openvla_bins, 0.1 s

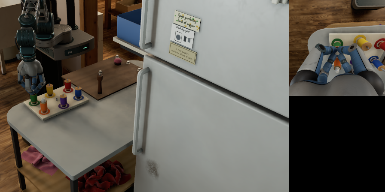R -521 -29 1647, -7 85 53, 100 7 2, 10, tips 0 -13 156, 15 0 157, 0 16 157, -14 0 157. Camera 988, 7 -84 -54

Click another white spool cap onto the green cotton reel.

128 126 127 128 128 128 0 128 127 129 129 128 129 128 129 129 127 128 129
